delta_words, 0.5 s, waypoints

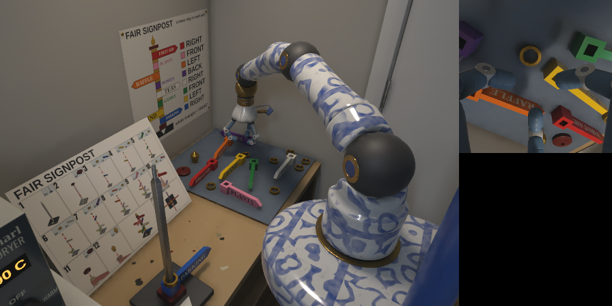R 56 630 1061, -1 100 -1, -39 -1 -92, 47, tips 0 -31 133, 27 15 133, -28 16 133. Base. Camera 715, 0 54 84, 100 -1 0

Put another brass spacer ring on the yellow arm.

R right 9 down 7 away 10 ccw 1 tipright 1 close 1t500500499i500500500m500500500 B500500500
